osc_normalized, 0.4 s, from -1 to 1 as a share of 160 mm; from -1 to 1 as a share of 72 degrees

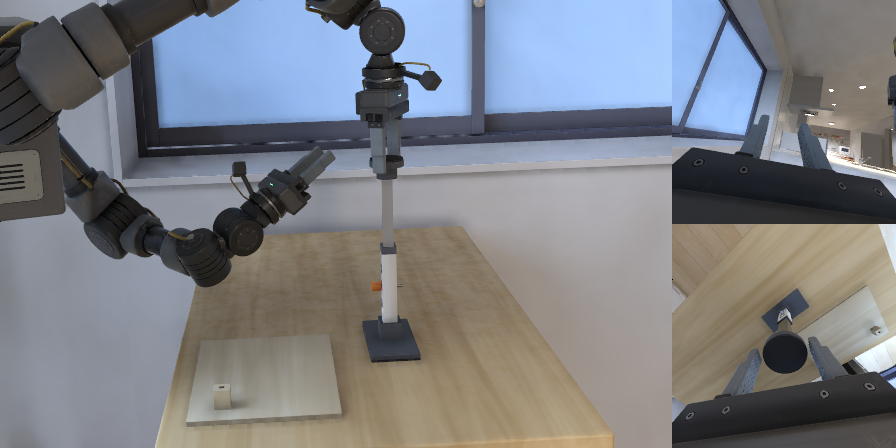R 644 -167 1063, 1 0 -100, -69 -73 -1, 67. L 627 77 1035, 82 3 58, 4 -100 1, 41. Base. Camera -37 -1617 1367, 36 90 -25, 92 -38 -3

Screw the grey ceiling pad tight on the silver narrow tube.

[0.000, 0.000, 0.003, 0.005, 0.005, 0.001, 0.06, 0.000, 0.000, 0.000, 0.000, 0.000, 0.000, 0.25, 0.000, 0.000, 0.000]
